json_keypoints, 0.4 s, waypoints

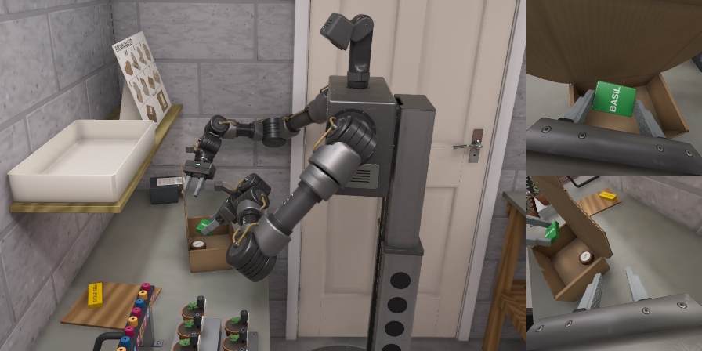R 608 -156 135, 19 73 -65, 96 -27 -2, 40. L 488 65 124, 72 -7 -69, -8 -100 1, 69. Camera 141 1475 871, 11 -92 -37, -99 -13 1
{"right": {"points": [585.0, -244.1, 213.2, 579.3, -148.1, 135.3, 637.2, -164.5, 134.2]}, "left": {"points": [401.3, 73.6, 206.4, 484.4, 20.6, 124.6, 491.9, 109.4, 123.4]}}

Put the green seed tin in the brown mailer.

{"right": {"points": [584.0, -243.4, 213.1, 579.1, -147.5, 135.1, 636.8, -164.3, 134.0]}, "left": {"points": [419.6, -5.3, 180.2, 479.0, -47.7, 76.1, 483.0, 35.9, 78.0]}}
